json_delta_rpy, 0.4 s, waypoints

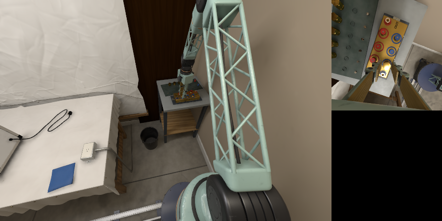R 846 -132 90, 0 0 -100, -98 -22 0, 38. Camera 55 194 859, 63 -13 -77, -20 -98 0

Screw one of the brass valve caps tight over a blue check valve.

{"arm": {"position": {"x": 0.4, "y": 0.1, "z": -0.4}, "rotation": {"roll": 0.0, "pitch": 0.0, "yaw": 17.9}, "grip": 0.13}}
